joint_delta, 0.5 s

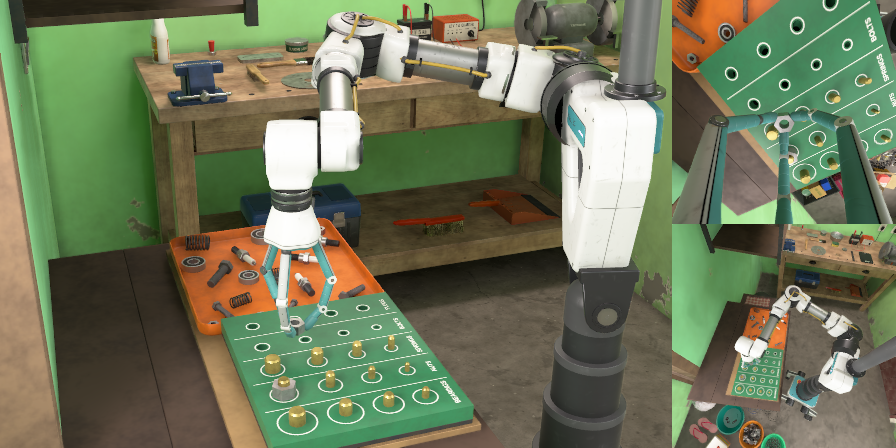R joints 103 8 -101 102 99 -79 -45, 500 125 103, 0 0 -100, -74 68 -1, 22, tips 0 -17 198, 15 9 199, -15 9 198. Torso joints 359. Base. Camera 401 1334 825, 3 -91 -41, -100 -3 -1

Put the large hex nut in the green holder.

R484403508491486510591485t500511497i485491495m516492494 B500500500
